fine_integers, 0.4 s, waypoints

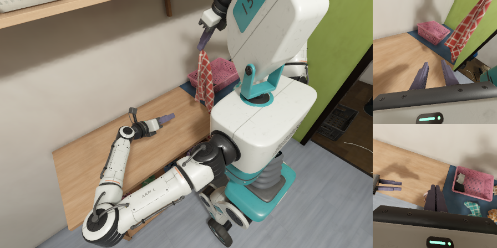R 404 -83 449, 51 7 -86, 12 -99 -1, 2. L 409 147 180, 22 -88 -42, -76 -42 50, 39. Base. Camera -118 419 773, 54 -38 -75, -66 -75 -9
40418,-8266,44930,-29869,-1730,-8273,182,40902,14736,18017,19459,-7612,7727,3918,0,0,0

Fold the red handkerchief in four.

40979,-8673,44904,-30642,1831,-8252,0,40433,13089,18313,18651,-8816,9079,3618,0,0,1
